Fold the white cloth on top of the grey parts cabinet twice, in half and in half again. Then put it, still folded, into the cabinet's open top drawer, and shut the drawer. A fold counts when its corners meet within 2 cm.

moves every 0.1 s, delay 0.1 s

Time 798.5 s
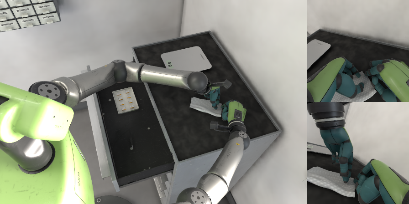C554 R582720397484575565537444574000t521544580i517548625m506543574r490540566l478538560e531675284 L573718400530591470460484410006t515469623i516440624m507457571r490460564l479461557e468687419

L500498501
L501497502
L502498502
Ri500499500 L502501502
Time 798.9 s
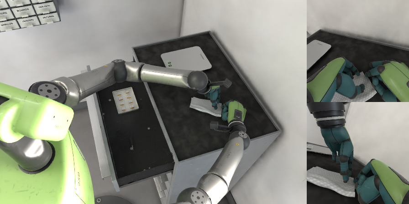C554 R582720397484575565537444574000t521544580i517548625m506543574r490540566l478538560e531675284 L573718401530591470460484410014t515474624i515433626m507457574r490460566l479461560e468687419

L501503502
L501504501
hold
L500502500
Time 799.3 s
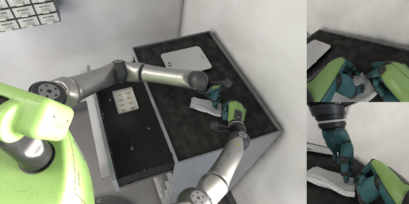C554 R582720397484575565537444574000t521544580i517548624m506543574r490540566l478538560e531675284 L574718402530591470460484410014t515474624i515433626m507457574r490460566l479461560e468687419

R500501502
R500501503
R500501504 Li499498500
R500501504
R500501503i500502501
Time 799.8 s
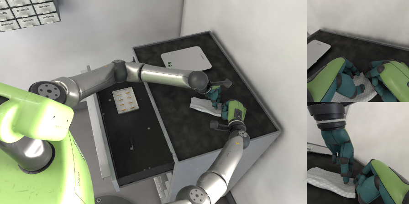C554 R582719398484575565537444574000t521544580i517546624m506543574r490540566l478538560e530675286 L574718402530591470460484410014t515474624i515433625m507457574r490460566l479461560e468687419

R500501503
Li499498500
hold
Li499497500
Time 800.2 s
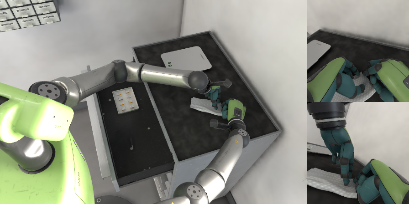C554 R582719399484575565537444574000t521544580i517548625m506543574r490540566l478538560e529676288 L574718402530591470460484410014t515474624i515433625m507457574r490460566l479461560e468687419

hold
Ri499500500 L500501500
L500497500500504500500
L499493501500507500500
L499494501500505500500i500500501
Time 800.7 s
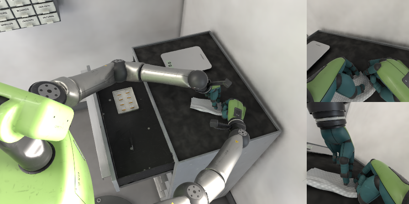C554 R582720399484575565537444574000t521544580i517549625m506543574r490540566l478538560e529676288 L574718401529591469456484412015t515474624i514431625m507457574r490460566l479461560e467687419

Ri500499500 Li501501500
hold
R500501501
Li500501500
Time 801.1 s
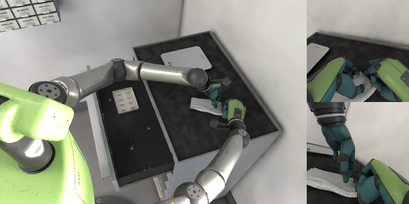C554 R582719399484575565537444574000t521544580i517549625m506543574r490540566l478538560e529676288 L574717401528591468453484413015t515474624i515431625m507457574r490460566l479461560e467686420

R500501500i500499500
Ri500499499 L500500500500501500500t500504500i500497500
L496497497502508500500t500510500i500491500
L493495494503515500500t500514500i500486500
